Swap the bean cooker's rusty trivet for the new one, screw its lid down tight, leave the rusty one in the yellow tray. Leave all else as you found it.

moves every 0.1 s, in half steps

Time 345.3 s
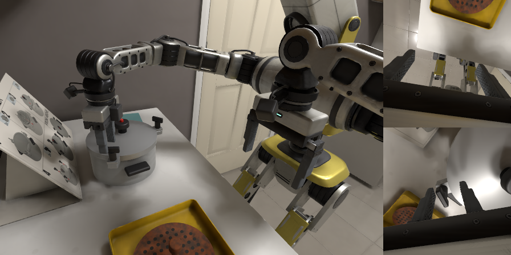C529 R453588370501600500504500600045e483535435 L545566331500600500448500585110e591529278

R529502476
hold
R500500500500500500500
R498500501500500500460
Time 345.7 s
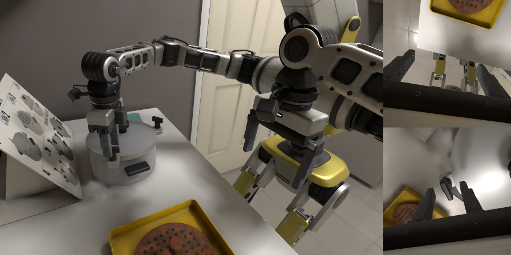C529 R455589367500600500503500600042e483535434 L546566331500600500448500585110e591529278

R500500500500500500460
R500500500500500500473
hold
R500502500500502500500
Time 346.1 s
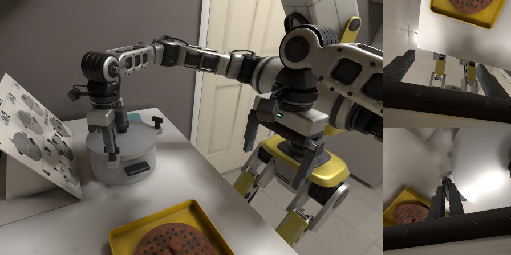C529 R455589367500600500504500600009e483535434 L546566331500600500448500585110e591529278

R500506500500516500500
R500510500500536500500
R500510500500568500500
R500510500500594500500
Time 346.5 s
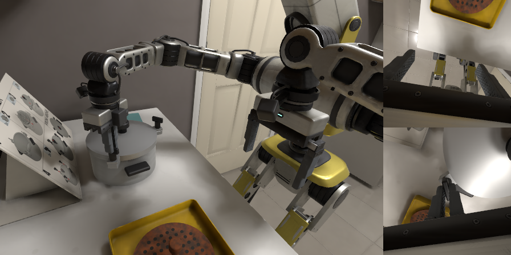C529 R455589367500600500539500592009e483535434 L546566331500600500448500585110e591529278

R500510500500598500500
R500510500502590499500
R500510500502576499500
R500510500500564500500
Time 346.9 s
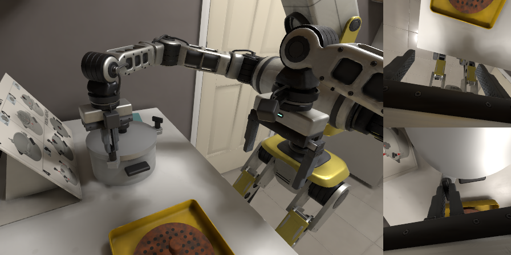C529 R455589367500600500584500555009e484535434 L546566331500600500448500585110e591529278

R500510500500554500500
R500510500500546500500e501496502
R500510500499530498500e501496502
hold
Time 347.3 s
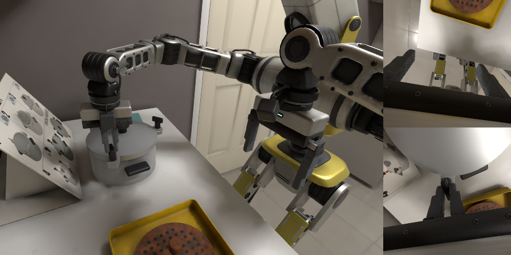C529 R455589367500600500594501534011e484534434 L546566331500600500448500585110e591529278

hold
hold
R500510500502506499539
hold
hold
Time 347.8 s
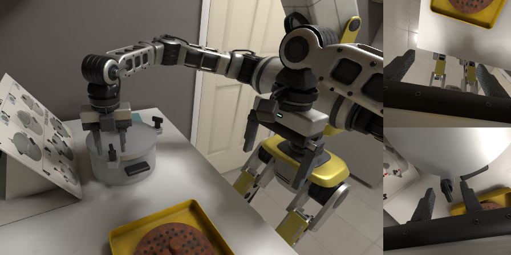C529 R456590367500600501595500532046e484534433 L546567331500600500448500585110e591529278

R500498500
R500484500498502501540
R500462500500500500540
R510438509500500500531
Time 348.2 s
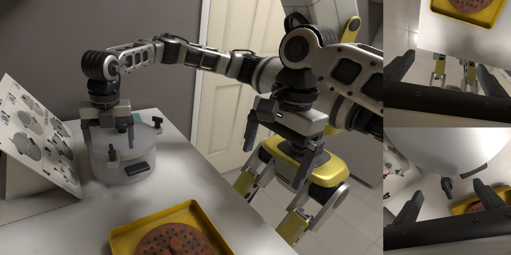C529 R455586367500600500595500531090e484532434 L546566331500600500448500585110e591529278

R530424521
R548420535
R563426546
R567438549
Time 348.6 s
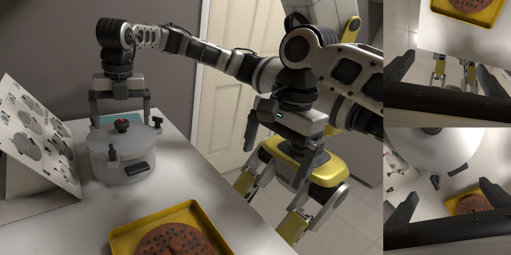C529 R465570374499600500595501531110e485525443 L546566331500600500448500585110e591529278

R559448545
R540464531
R520484513
R505498502
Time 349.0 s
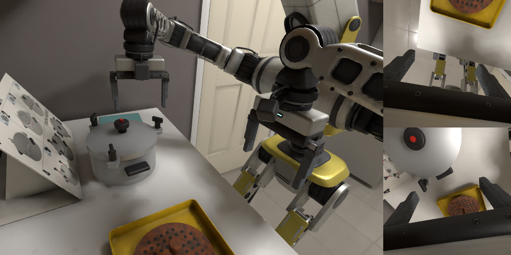C529 R474562381499600500595501531110e487522450 L546566331500600500448500585110e591529278

hold
hold
hold
hold
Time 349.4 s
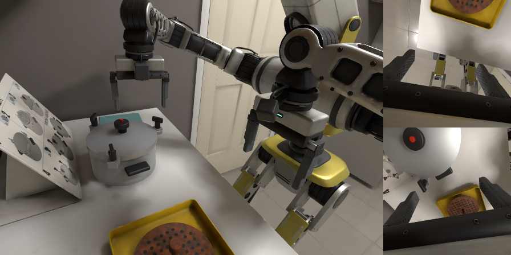C529 R474562381500600500595500531110e487522450 L546566331500600500448500585110e591529278

hold
hold
hold
hold
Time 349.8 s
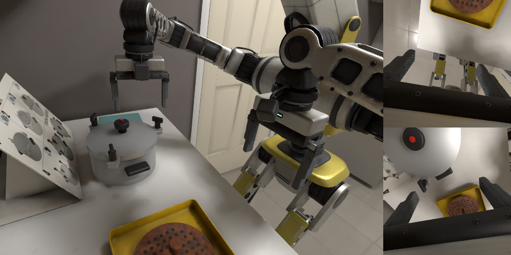C529 R474562381500600500595500531110e487522450 L546566331500600500448500585110e591529278

done
